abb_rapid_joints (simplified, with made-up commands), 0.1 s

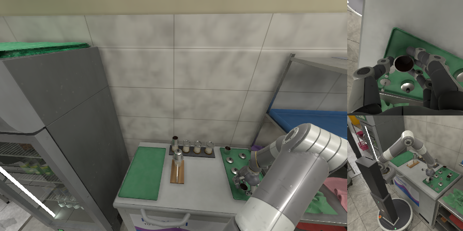R joints 66 44 18 109 -31 35 -47, 389 -401 57, 3 1 -100, 100 7 3, 52, tips 0 -40 176, 30 11 179, 0 35 178, -30 17 178. Torso joints 871. Base. Camera 28 138 902, 83 -17 -53, -20 -98 0
MoveAbsJ [66.2,43.6,18.0,108.8,-30.9,34.9,-46.8], v10, fine, tool0;
g_MoveTo 52.0;
Set_thumb [0.0,-39.8,176.2];
Set_index [30.3,11.3,179.2];
Set_middle [0.0,35.4,177.8];
Set_ring [-30.3,17.3,178.5];
Set_torso [870.8];
Set_base [0.0,0.0,0.0];

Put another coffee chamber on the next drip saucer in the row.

g_MoveTo 46.5;
Set_thumb [0.0,-33.8,175.2];
Set_index [30.3,9.3,178.2];
Set_middle [0.0,33.4,177.8];
Set_ring [-30.3,12.3,177.5];
